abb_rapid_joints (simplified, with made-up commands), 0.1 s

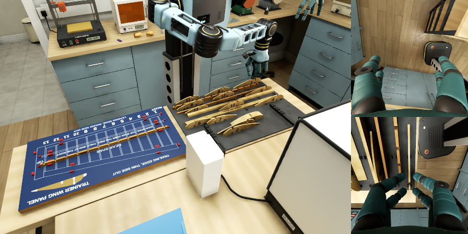R joints 78 -3 -92 89 -103 88 104, 350 113 921, 0 0 -100, -98 20 0, 13, tips 19 -15 131, 19 15 131, -19 14 131, -19 -14 131. L joints 57 115 -46 112 -73 97 -87, 303 506 1110, 0 0 -100, 0 -100 0, 112, tips 19 66 131, 19 -66 131, -19 -66 131, -19 66 131. Torso joints 729. Base. Camera 931 -715 1482, -64 40 -66, 55 83 -3
T_ROB_R: MoveAbsJ [77.5,-3.0,-92.3,89.5,-102.6,88.2,104.5], v10, fine, tool0;
T_ROB_R: g_MoveTo 13.3;
T_ROB_R: Set_thumb [18.6,-14.7,131.4];
T_ROB_R: Set_index [18.6,14.8,131.4];
T_ROB_R: Set_middle [-18.6,14.0,130.9];
T_ROB_R: Set_ring [-18.6,-13.9,130.9];
T_ROB_L: MoveAbsJ [56.6,115.0,-45.9,111.7,-72.5,97.0,-87.0], v10, fine, tool0;
T_ROB_L: g_MoveTo 111.7;
T_ROB_L: Set_thumb [18.6,66.1,131.0];
T_ROB_L: Set_index [18.6,-66.2,131.0];
T_ROB_L: Set_middle [-18.6,-66.2,131.0];
T_ROB_L: Set_ring [-18.6,66.2,131.0];
Set_torso [728.9];
Set_base [0.0,0.0,0.0];

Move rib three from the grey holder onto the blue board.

T_ROB_R: MoveAbsJ [77.0,-3.2,-92.8,89.1,-103.1,87.7,104.4], v20, fine, tool0;
T_ROB_R: g_MoveTo 12.9;
T_ROB_R: Set_index [18.6,14.7,131.4];
T_ROB_R: Set_middle [-18.6,14.1,130.8];
T_ROB_R: Set_ring [-18.6,-13.5,130.9];
Set_base [-0.2,-0.2,0.0];
